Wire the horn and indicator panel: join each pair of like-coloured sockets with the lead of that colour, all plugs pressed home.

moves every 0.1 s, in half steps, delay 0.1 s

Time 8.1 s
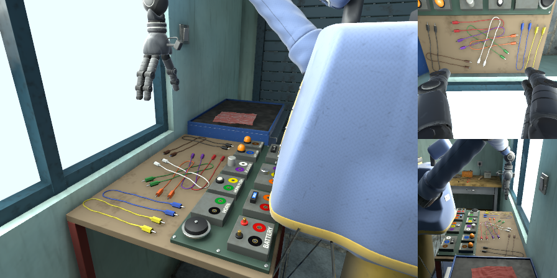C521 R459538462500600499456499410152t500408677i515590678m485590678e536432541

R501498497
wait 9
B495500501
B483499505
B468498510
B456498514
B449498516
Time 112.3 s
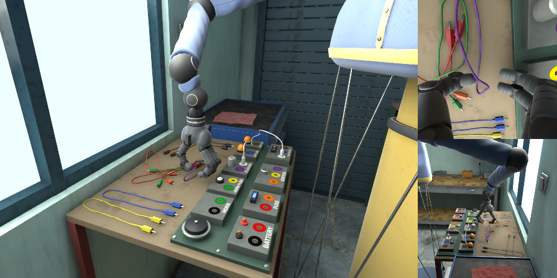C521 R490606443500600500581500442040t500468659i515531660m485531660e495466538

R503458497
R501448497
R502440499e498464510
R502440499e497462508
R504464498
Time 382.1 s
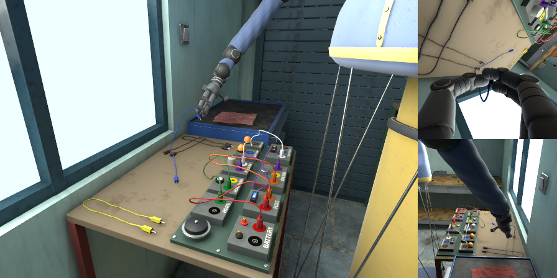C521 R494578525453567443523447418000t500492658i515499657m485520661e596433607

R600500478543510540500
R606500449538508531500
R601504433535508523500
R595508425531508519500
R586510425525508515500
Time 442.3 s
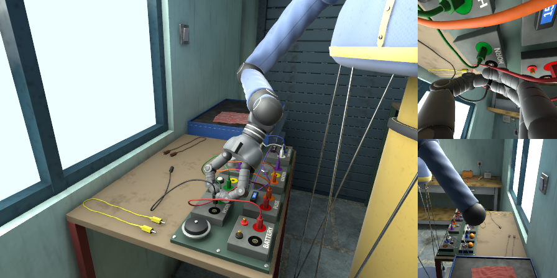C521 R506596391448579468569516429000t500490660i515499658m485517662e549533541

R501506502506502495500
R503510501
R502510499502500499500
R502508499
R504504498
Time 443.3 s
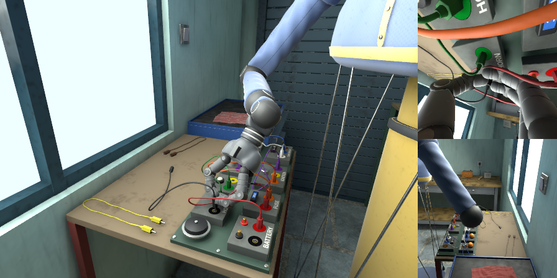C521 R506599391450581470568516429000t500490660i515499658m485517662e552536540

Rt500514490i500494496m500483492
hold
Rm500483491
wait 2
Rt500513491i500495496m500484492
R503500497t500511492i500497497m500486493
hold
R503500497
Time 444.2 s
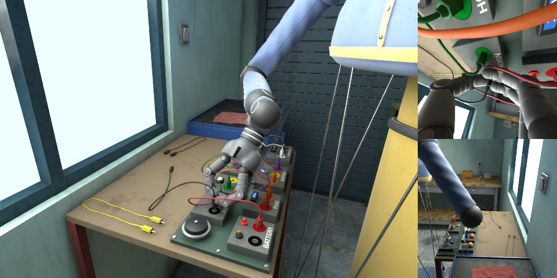C521 R506599391450582470568516429000t500490660i515499658m485517662e552536539

hold
hold
R502500499
hold
R504502498t500512492i500495497m500485493
Rt500511492i500496497m500486493
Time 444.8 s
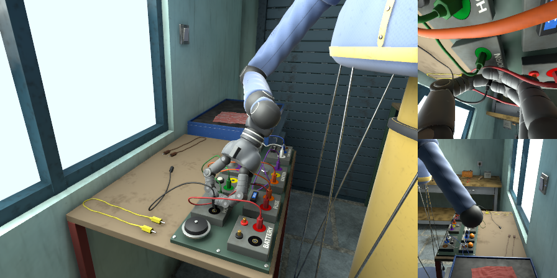C521 R506599391450582470568516429000t500490660i515500658m485517662e552536539

R504502498t500513491i500494496m500484492
R501502497t500515489i500493495m500482491
R501504497t500517488i500491494m500480490
Rt500519485i500490492m500479488
Rt500521484i500488492m500477487
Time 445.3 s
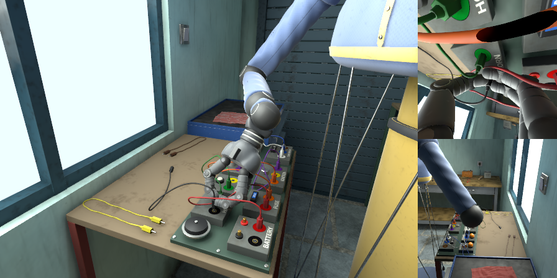C521 R506600391450582470568516429000t500490660i515499658m485517662e551536539

Rt500522483i500488491m500476486
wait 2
R504502498
R504502498497500499500
R502502499
hold
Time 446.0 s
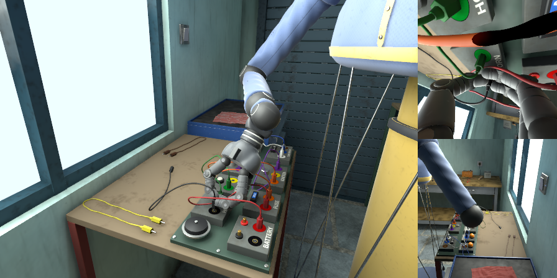C521 R506600391450581469568515429000t500490659i515498658m485518662e552536540

R504504498
hold
R504504498
hold
hold
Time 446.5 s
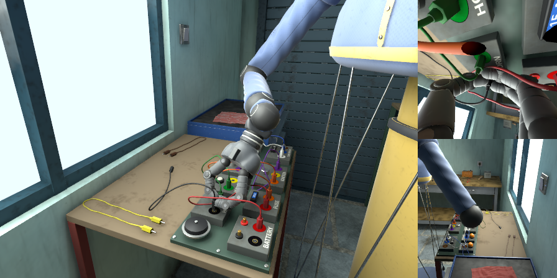C521 R506601391451581469568515429000t500490659i515498658m485518662e552536540

R503502497
R501502497504500498500
R501504497
R502506499504498498500
R502506499503498497500
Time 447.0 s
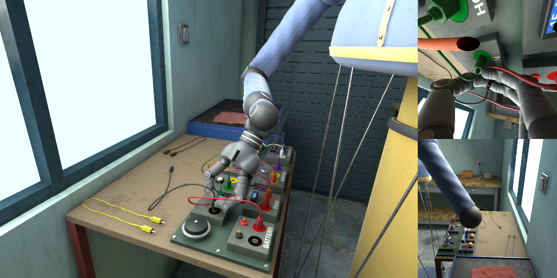C521 R506601391451582471569515429000t500490659i515498658m485518662e554537539

R502506499503500497500
R504508498505500496500
R501510497505500496500
R504512498504500494500
R501508497504500494500
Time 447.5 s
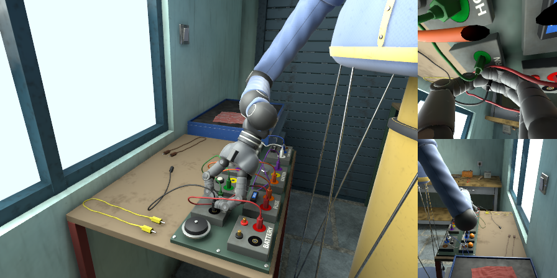C521 R506602391454585472570515430000t500490659i515498658m485518662e561544535

R502508499505500496500
hold
hold
hold
hold
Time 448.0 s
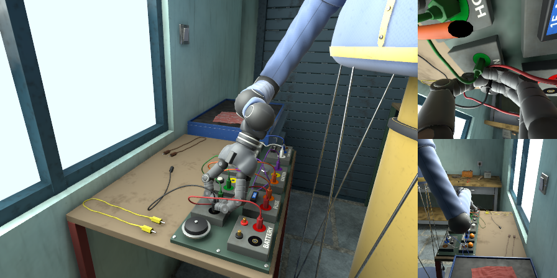C521 R506603392457586474570514430000t500490659i515498658m485518662e566547532

hold
R501504497
R502506499499502498500
R502508499501502497500
hold
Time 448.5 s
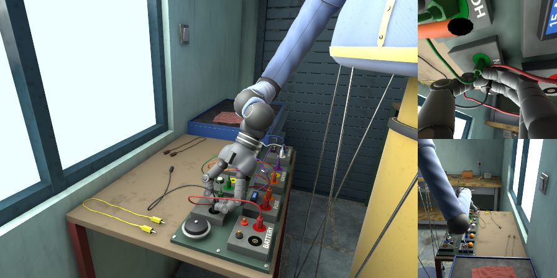C521 R506603392458587475570513429000t500490659i515498658m485518662e568549530

hold
R502504499m500477487
R502502499t500515488i500495495m500481490
R502498499t500502496i500509500m500492495
R502496499t500491499i500516502m500500498
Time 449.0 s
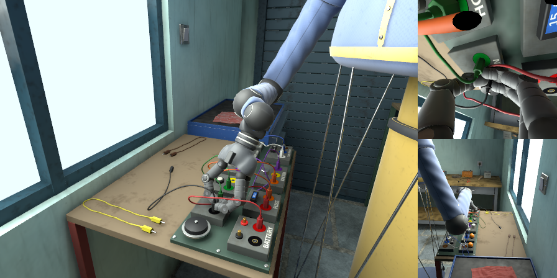C521 R506603392458587475570513430000t500490659i515499657m485518662e569550529

R502496499500500500500t500488500i500517502m500502498
R502496499t500489501i500520504
Rt500495501i500518504m500502499
Rt500499500i500516504
Ri500513504
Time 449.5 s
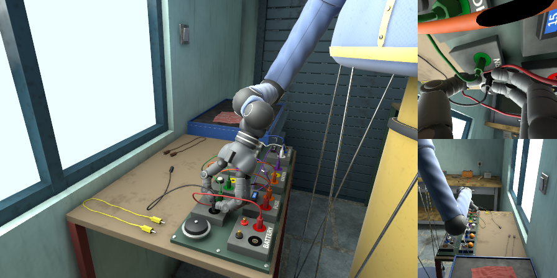C521 R506603392458587475570513430018t500478659i515519658m485520660e571551529

Ri500511504
Ri500510505
hold
Ri500509506e479488507
Re459478512
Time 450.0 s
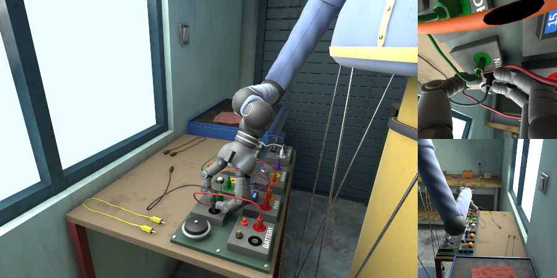C521 R506603392458587475570513430019t500479659i515521658m485520660e570551529

Ri500509506e448472515
Ri500508506e446470516
R501502497500500500500e447468514
Ri500508507e446468512
Re446468512
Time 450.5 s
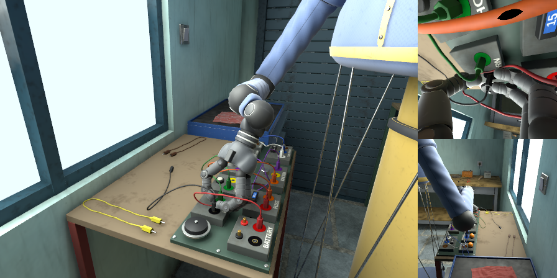C521 R506602392458587475570513430019t500479659i515521659m485520660e557544531

R501504497i500507506e448466511
Re447464509
Ri500508506e446464507
Re446462507
Re445460506
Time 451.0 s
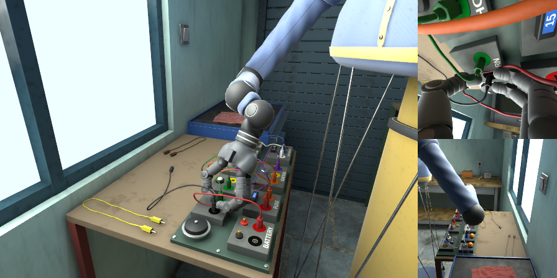C521 R506602392458587475570513430019t500479659i515520660m485520660e544536532

R501506497i500507506e444458504
Re446460503
Re447458500
R500506500e449456499
Re448456498
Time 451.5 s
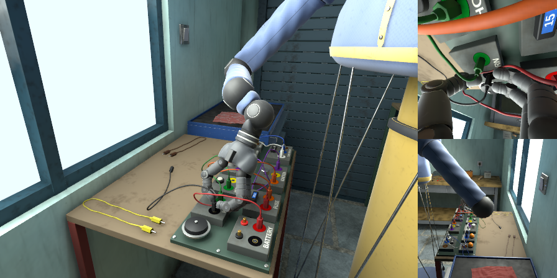C521 R506602392458587474570513430019t500479659i515520660m485520660e531527531

Re450456497
Re451456494
Ri500507505e452456491
Re451456490
Re452454487
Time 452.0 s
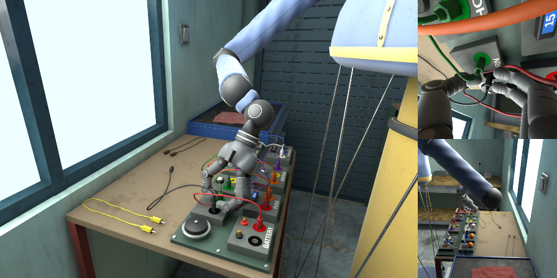C521 R506602391458587474570513430019t500479659i515520661m485520660e518517528

Re454454486
Re455454483
Re454454482
R500506500503500501500e456456481
Ri500506504e457454478
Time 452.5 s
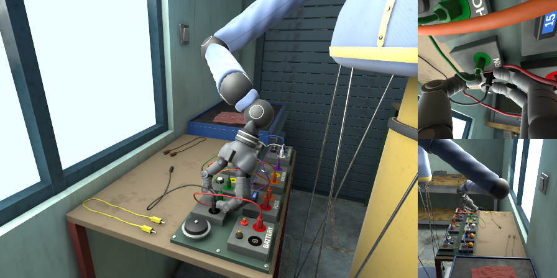C521 R506602391458587474570513430019t500479659i515520661m485520660e508507524

R502508499e457452478
Re458454475
Re460456475
R501506502e461452472
Re460450470
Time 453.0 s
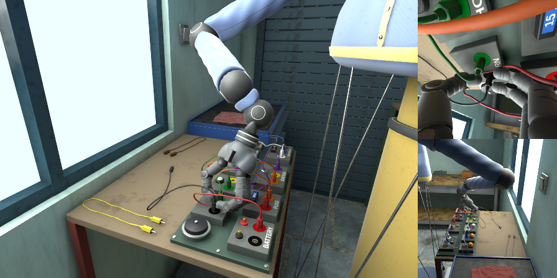C521 R506602391458587474570513429019t500479659i515521660m485520660e495493515

Ri500505504e462452465
Re464452464
Ri500504504e466452461
Rm500499500e468454460
R503502501e479470474
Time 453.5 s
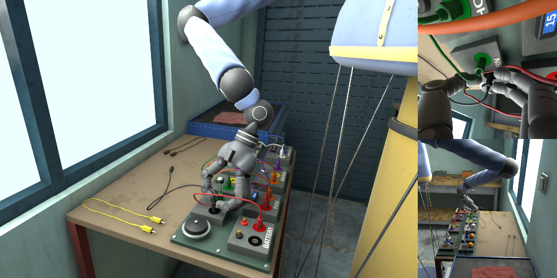C521 R506602391458587474570513429020t500479659i515521660m485520660e487483507

R501496502i500503504e490484493
R501486502e496490502
R502476499i500502502e496488500
R503466497i500499499
R503456497i500497497
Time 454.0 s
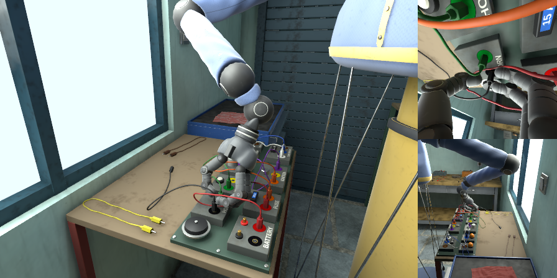C521 R506597392458587475570513430020t500479659i515523664m485520660e483477503

R504448498i500497497
R501442502e488466499
R491442519502496495500
R479446541504488489500i500499499
R464466565509474482500
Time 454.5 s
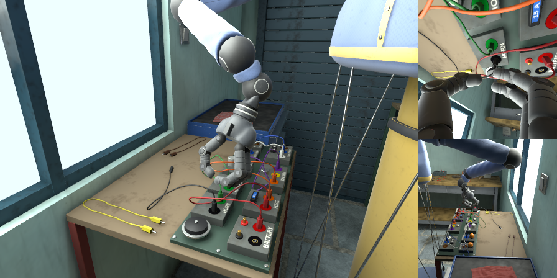C521 R504584395461588474572512432019t500479659i515520661m485519660e482469506

R452488577514462474500e528418617
R447500580518458472500e523424588
R445508576524458476500e508436545
R444514574529458478500e494448501
R446518569533460480500e480456467
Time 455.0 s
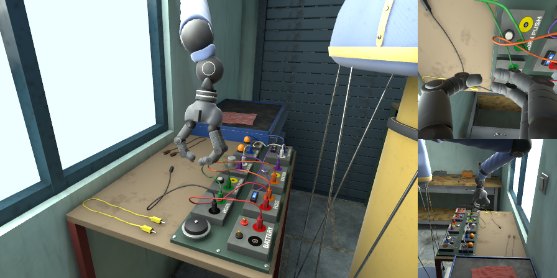C521 R490584419492598484594502467018t500479659i515520660m485519660e485446527

R448522568539460484500e467460434
R450522567544462486500
R452524564547464487500
R456526562550466488500
R457530560551468487500
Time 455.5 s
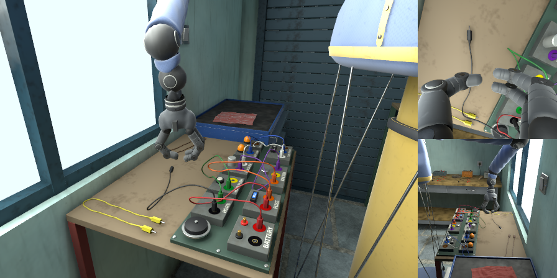C521 R476591438506597523600494502018t500479659i515520660m485519660e476440504

R458532557554468488500e471526342
R461538558557470489500e481544335
R464542556555474490500e494564344
R472548548543482493500
R482550542528488498500
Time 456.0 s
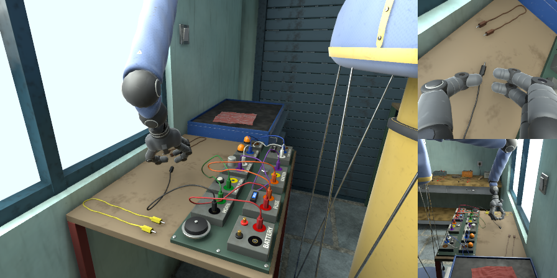C521 R466602455506576564595477519018t500479659i515520660m485519660e472452467

R493538528515492500500
R499520512
R503506501
R504502498
hold
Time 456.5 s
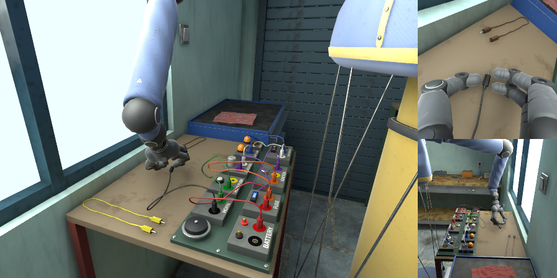C521 R465607459504572569595475521018t500479659i515520660m485519660e474458462

hold
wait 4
R502496499
hold
hold
R500502500500504500500
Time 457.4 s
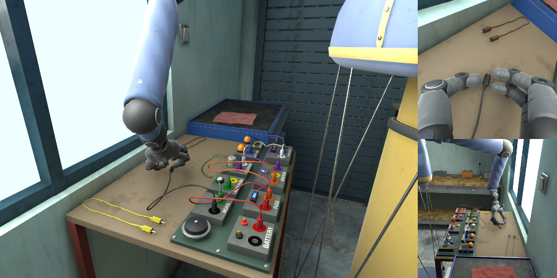C521 R465608459503572570595475521018t500479659i515520660m485519660e474458462

R499508498501508502500
R502512499
R507514501
R507512501
R504510500
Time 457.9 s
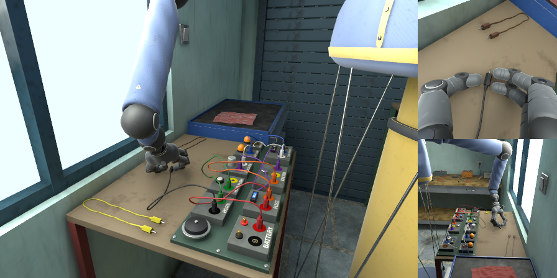C521 R465611460505572570596476517018t500479659i515520660m485519660e474462462

hold
hold
Rt500504500i500496500m500496500
Rt500505500i500495500m500495500
Ri500495500
R502500499t500504500i500495500m500495500
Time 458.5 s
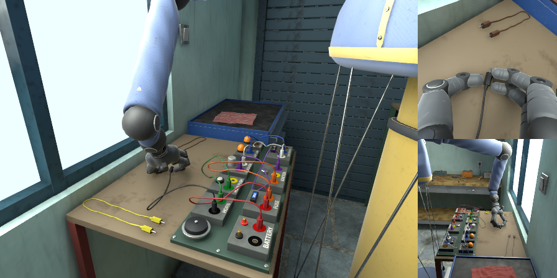C521 R465612460505572569596476517013t500482658i515517660m485519660e475462462

R502500499500500500500t500503500i500495500m500495500
Rt500503500i500495500m500495500
Rt500503500i500495500m500495500
Rt500504500i500495500m500494500
Rt500504500i500497500
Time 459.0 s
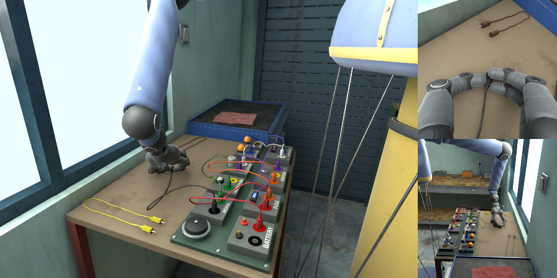C521 R465612460506572569595475518003t500487659i515509660m485517661e474462462

R500502500t500499500i500499500m500499499
Rt500506495i500495497m500492496
Rt500514489i500489492m500486492
Rt500520485i500484489m500479489
Rt500519486i500487492
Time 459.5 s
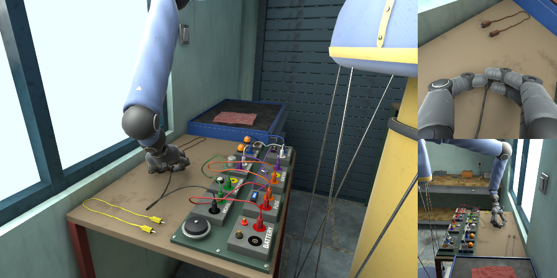C521 R465612460506572569595475518000t500489658i515503657m485518660e474462462

Rt500518488i500490494
Rm500477488
hold
R504498500
R504484498
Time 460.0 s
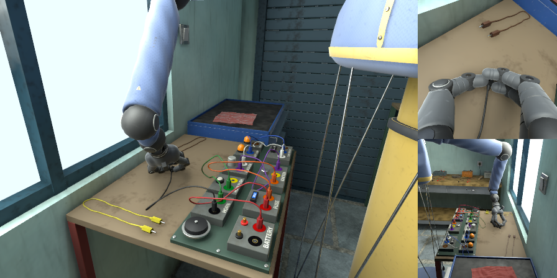C521 R465612460506572569595476518000t500490657i515500656m485519661e474462462

R506466495
R516440477493502503500t500516490i500492495m500478489e489444514
R530424460481506507500t500513492i500494496m500481490e486412535
R539424447466510511500t500510494i500497498m500484492e489408582
R548438438452514516500t500511493i500496497m500483491e499418626
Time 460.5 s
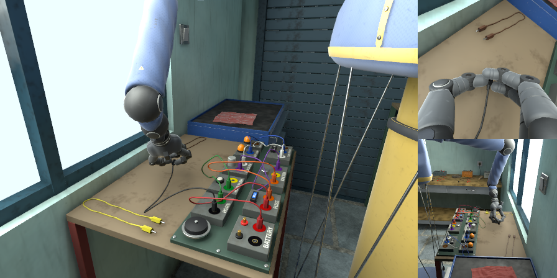C521 R469599453504579561597482517000t500490658i515500657m485518661e472444472

R552452436444516517500t500513491i500494496m500481490
R553462434441518516500t500515490i500492495m500480489
R551470430442520513500t500517488i500491493m500478487
R552476427442522513500t500519486i500489492m500476486
R555480424441524516500e548526641
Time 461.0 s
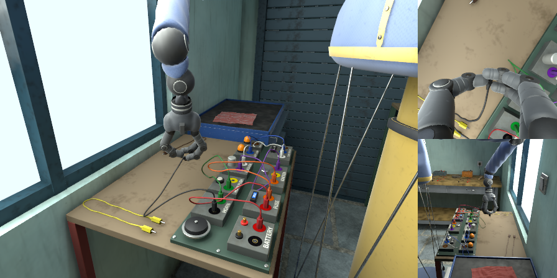C521 R481589437497598520600502507000t500490658i515500657m485518661e475436503

R558484420441524516500
R559486418445524514500m500475485
R559488418449526515500
R560492415452526516500e554590579
R560498415456524514500
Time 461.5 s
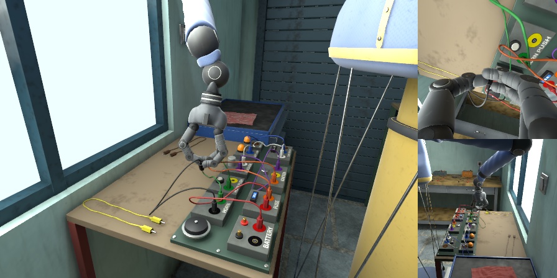C521 R496585414481595473597514480000t500490658i515500657m485518662e487450531

R555500419462524513500
R551502424468522512500e549614526
R549502429473520513500e547612511
R541504441479516512500e543600502
R535506451485514509500e538590491
